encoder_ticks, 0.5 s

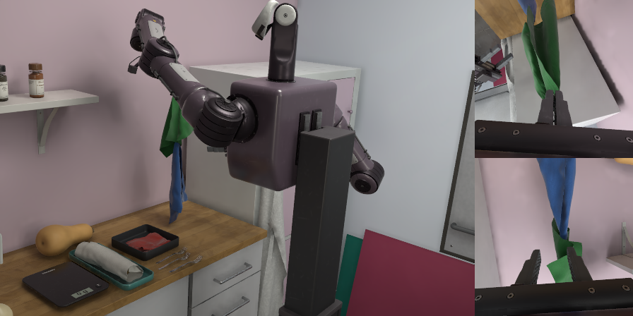R joints -36 27 8 138 -8 -19 28, 479 -225 1216, 96 23 -18, -23 97 0, 40. L joints 115 -5 -97 33 -68 52 36, 619 -138 1446, 2 -69 -73, 92 -27 28, 2. Torso joints 941. Base. Camera -739 1156 1708, 60 -75 -27, -77 -64 6
1643,2352,2137,3617,1951,1827,2365,40,3360,1986,949,2420,1275,2635,2452,2,941,0,0,2048

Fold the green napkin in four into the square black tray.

1637,2354,2146,3624,1947,1835,2372,40,3370,1986,937,2419,1286,2653,2465,3,941,0,0,2048
